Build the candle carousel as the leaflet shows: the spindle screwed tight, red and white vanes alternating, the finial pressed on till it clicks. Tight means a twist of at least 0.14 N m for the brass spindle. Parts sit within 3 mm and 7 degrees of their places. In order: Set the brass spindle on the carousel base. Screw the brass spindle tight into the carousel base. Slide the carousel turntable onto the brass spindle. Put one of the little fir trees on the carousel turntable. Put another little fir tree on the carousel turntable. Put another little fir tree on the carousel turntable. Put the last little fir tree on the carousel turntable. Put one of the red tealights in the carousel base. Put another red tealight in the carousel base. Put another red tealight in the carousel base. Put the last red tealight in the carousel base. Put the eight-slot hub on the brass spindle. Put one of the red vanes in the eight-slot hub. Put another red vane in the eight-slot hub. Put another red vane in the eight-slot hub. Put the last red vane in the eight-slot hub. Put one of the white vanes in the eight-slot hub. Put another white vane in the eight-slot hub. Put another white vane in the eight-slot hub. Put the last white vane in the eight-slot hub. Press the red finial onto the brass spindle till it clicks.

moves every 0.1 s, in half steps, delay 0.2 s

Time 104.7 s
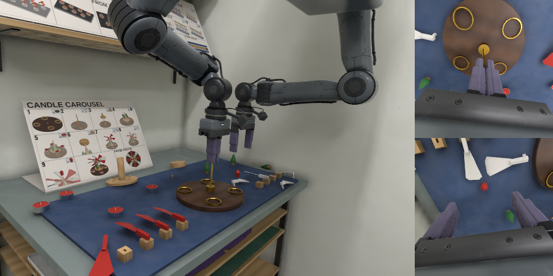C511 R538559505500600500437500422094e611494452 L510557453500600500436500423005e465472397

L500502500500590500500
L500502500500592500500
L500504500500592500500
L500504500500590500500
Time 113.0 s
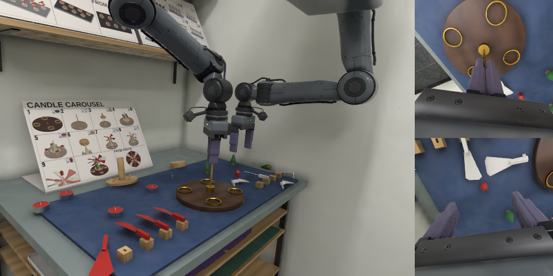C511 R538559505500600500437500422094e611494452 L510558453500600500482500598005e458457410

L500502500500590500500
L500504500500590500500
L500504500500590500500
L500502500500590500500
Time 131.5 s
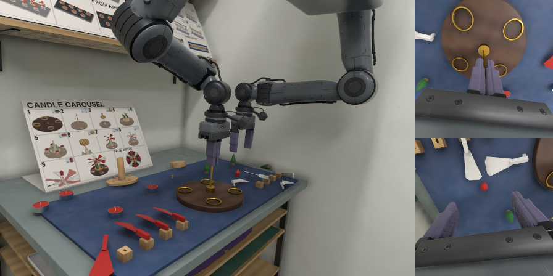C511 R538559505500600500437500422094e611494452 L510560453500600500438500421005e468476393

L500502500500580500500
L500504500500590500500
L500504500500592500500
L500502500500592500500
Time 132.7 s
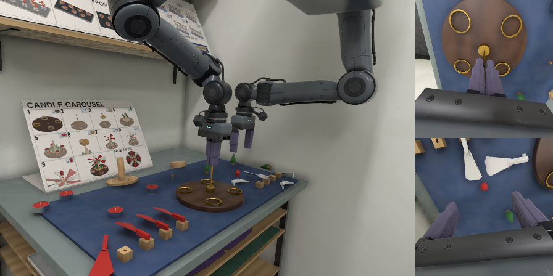C511 R538559505500600500437500422094e611494452 L510560453500600500434500576005e461464404

L500502500500590498500
L500502500500592500500
L500502500500592500500
L500504500500592500500
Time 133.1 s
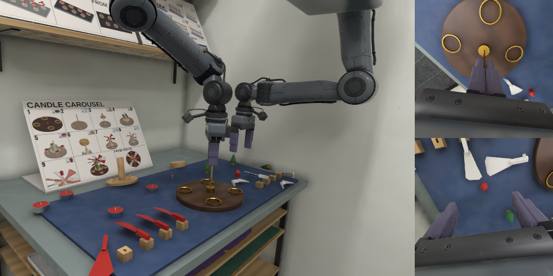C511 R538559505500600500437500422094e611494452 L510560453500600500499500600005e459458409

L500504500500592500500
L500502500500592500500
L500502500500592500500
L500504500500590500500
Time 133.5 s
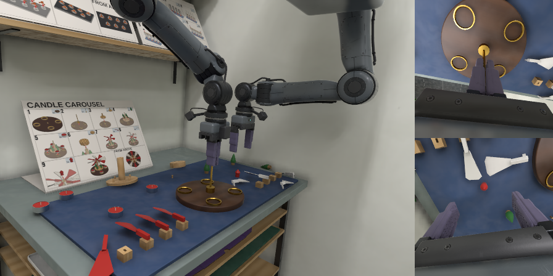C511 R538559505500600500437500422094e611494452 L510560452500600500564500577005e458452415

L500504500500592500500
L500502500500578500500
L500502500500540500500
hold
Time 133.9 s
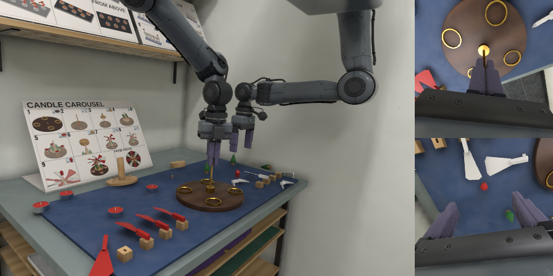C511 R538559505500600500437500422094e611494452 L510560452500600500599500516006e459445421

L500502500500502500500
hold
hold
L500502500500510500500
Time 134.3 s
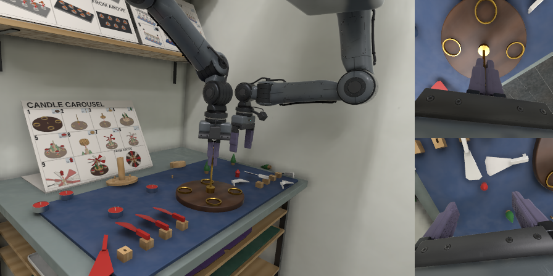C511 R538559505500600500437500422094e611494452 L510560453500600500600500498005e460443423

L500504500500536500500
L500504500500548500500
L500504500500530500500
hold
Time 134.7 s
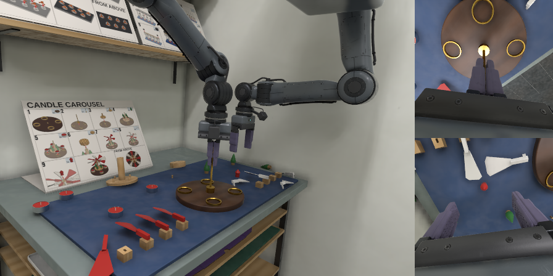C511 R538559505500600500437500422094e611494452 L510560453500600500599500485005e460442424

hold
L500500500
hold
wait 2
L500500500500500500515
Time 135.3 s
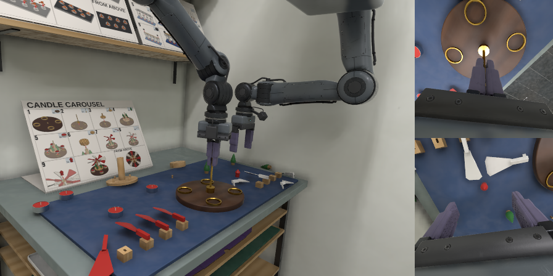C511 R538559505500600500437500422094e611494452 L510560453500600500596500472005e461441425

hold
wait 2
L500500500500500500521
L500500500500470500500e492528475
L500502500500426500500
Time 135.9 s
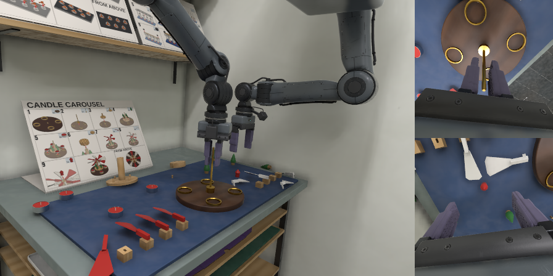C511 R538559505500600500437500422094e611494452 L510560453500600500596500472020e461441425

L499504496500402500500
L500502500500394500500
L500502500500394500500
L500502500500394500500
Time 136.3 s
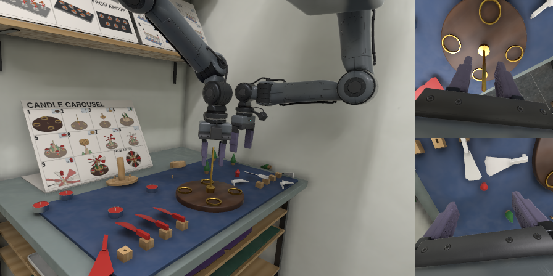C511 R538559505500600500437500422094e611494452 L510560452500600500598500519041e459448418

L500502500497416495500
L500504498494452484500
L502508499492470473500
L503510497489468462500
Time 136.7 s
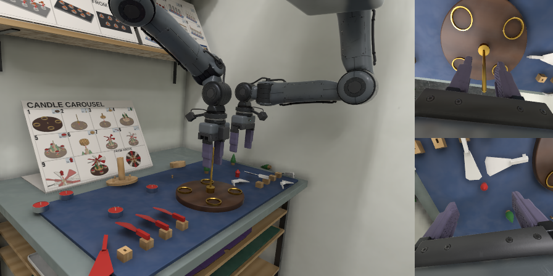C511 R538559505500600500437500422094e611494452 L510560452502600499559499581041e458456410

L503510497488464458500
L502510499486462455500
L504510501487462454500
L504512501488464456500
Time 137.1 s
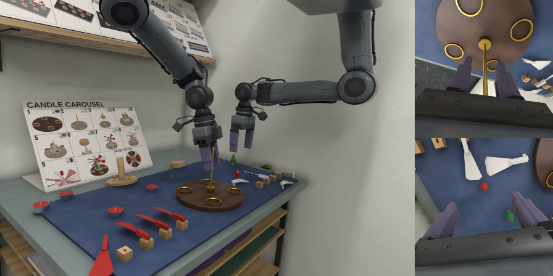C511 R538559505500600500437500422094e611494452 L510562452528596495535495594041e455460402

L500524500490468463500
L501540502492476471500
L502536500496486485500
L502516500
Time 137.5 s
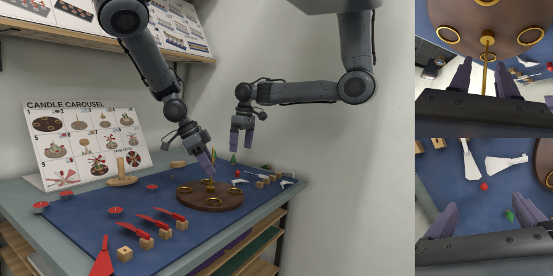C511 R538559505500600500437500422094e611494452 L511566452559581498506498600041e457465395

L498504500500500500500
hold
hold
L502512500500504500500
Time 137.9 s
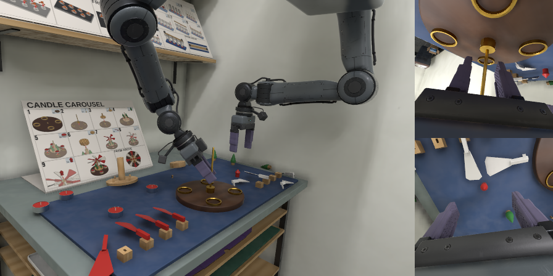C511 R538559505500600500437500422094e611494452 L511571452564576500500500600041e460468396

L501534502500510500500
L503540503500510500500
L503534503500506500500
L500522500
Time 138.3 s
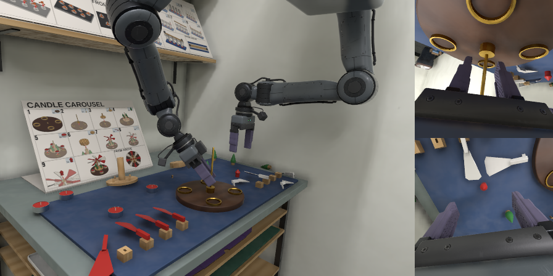C511 R538559505500600500437500422094e611494452 L511574452565576498504500600041e463469400

hold
hold
L498500500500500502460
hold
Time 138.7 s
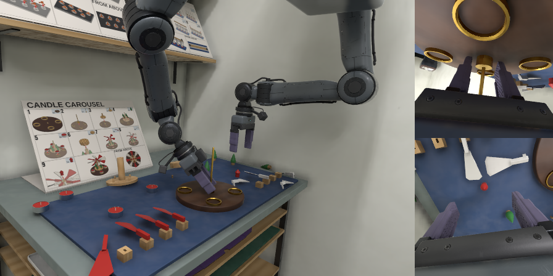C511 R538559505500600500437500422094e611494452 L511579453565576496507500600041e468471405

L500500500
hold
hold
hold
